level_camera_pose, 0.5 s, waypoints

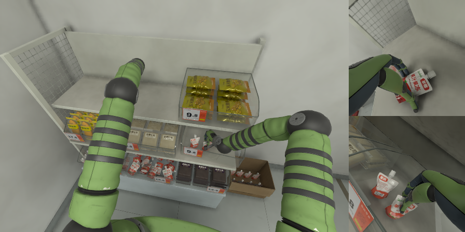R 223 866 603, 0 97 25, -17 -25 95, 5, tips 14 24 146, 24 43 144, 6 44 144. L -303 622 797, -2 100 0, 99 2 -15, 81, tips 15 7 144, 23 -89 144, 6 -89 144. Camera 1648, 0 71 70, 100 0 0
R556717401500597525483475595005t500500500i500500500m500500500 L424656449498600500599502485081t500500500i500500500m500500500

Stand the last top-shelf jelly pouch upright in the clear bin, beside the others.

R556717401501597525483475595050t501481499i501530500m500530500 L424656449498600500599502485055t500487502i500516500m500517500
